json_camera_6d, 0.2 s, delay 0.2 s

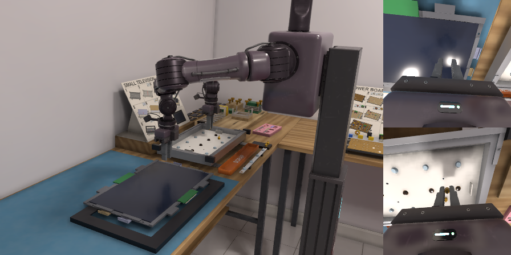R 94 -6 1886, -4 95 30, 47 -25 85, 12. L -100 114 1443, -4 96 29, 46 -24 85, 21. Base. Camera 604, 3 -96 -29
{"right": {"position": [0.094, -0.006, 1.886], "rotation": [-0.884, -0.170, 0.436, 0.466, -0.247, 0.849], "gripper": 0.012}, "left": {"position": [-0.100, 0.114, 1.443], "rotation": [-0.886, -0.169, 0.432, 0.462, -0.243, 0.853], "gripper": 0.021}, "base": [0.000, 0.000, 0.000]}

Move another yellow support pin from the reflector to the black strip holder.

{"right": {"position": [0.185, -0.010, 1.881], "rotation": [-0.884, -0.167, 0.436, 0.466, -0.246, 0.850], "gripper": 0.000}, "left": {"position": [-0.100, 0.114, 1.443], "rotation": [-0.886, -0.169, 0.432, 0.462, -0.243, 0.853], "gripper": 0.021}, "base": [0.000, 0.000, 0.000]}
